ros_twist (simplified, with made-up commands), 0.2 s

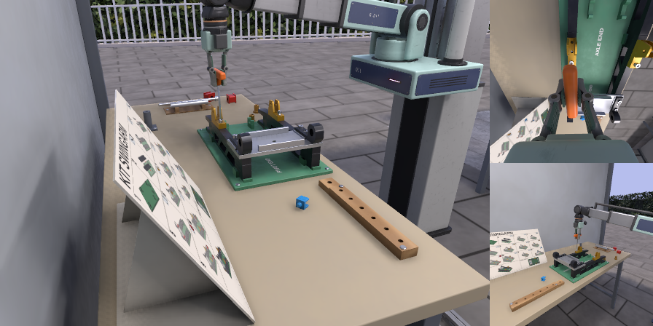R 755 125 1013, 0 1 -100, -100 -6 0, 16. Base. Camera 1015 1127 1237, -28 -86 -43, -95 33 -3

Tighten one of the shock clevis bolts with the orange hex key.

twist: {linear: {x: 0.000, y: 0.000, z: 0.000}, angular: {x: 0.01, y: 0.00, z: 1.74}}
gripper: {position: 0.000}
cmd_vel: {linear: {x: 0.000, y: 0.000}, angular: {z: 0.00}}
